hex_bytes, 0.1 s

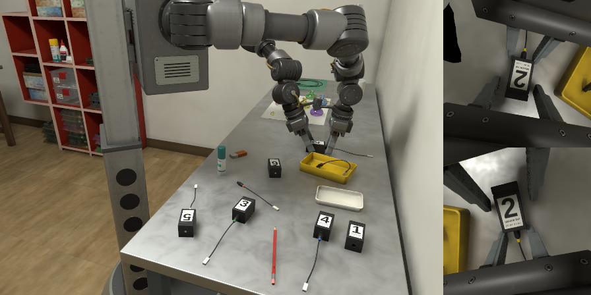R 380 494 1044, -16 99 4, 25 0 97, 34. L 320 489 1061, 49 87 -12, -25 0 -97, 60. Base. Camera 512, 0 43 90, 100 0 0

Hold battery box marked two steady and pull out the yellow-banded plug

800800800800800800FFE800800800800800800D23800800800
